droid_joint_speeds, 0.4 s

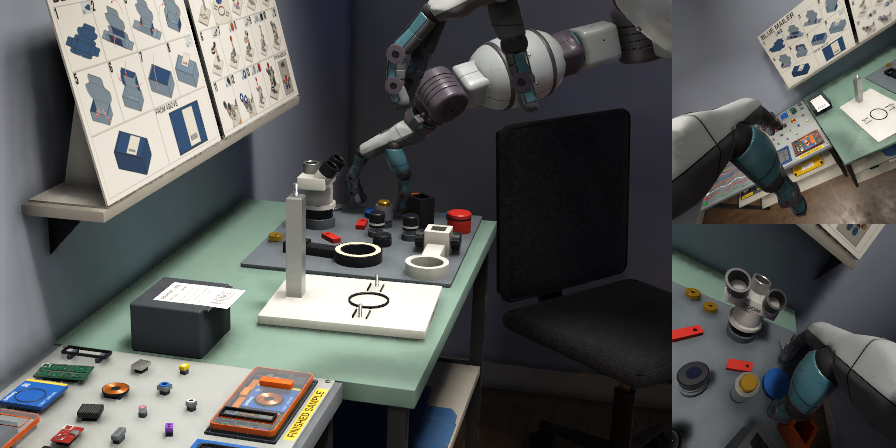R joints 108 62 -94 95 48 -57 68, 818 -421 44, 0 1 -100, 95 -32 0, 76, tips 21 10 153, 34 106 155, 9 106 154. L joints 95 87 -35 123 85 -86 35, 567 444 426, 0 0 -100, -100 0 0, 119, tips 22 14 152, 30 -130 154, 6 -130 154. Torso joints 410. Base. Camera 436 1716 662, 21 -93 -30, -98 -22 1

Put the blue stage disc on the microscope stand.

[-0.02, -0.01, -0.01, -0.01, -0.04, 0.00, 0.01, 0.36, 0.000, 0.000, 0.000, 0.000, 0.000, 0.000, 0.000, 0.000, 0.000, 0.00, 0.00, 0.00, 0.00, 0.00, 0.00, 0.00, 0.00, 0.000, 0.000, 0.000, 0.000, 0.000, 0.000, 0.000, 0.000, 0.000, 0.000, 0.000, 0.000, 0.000]
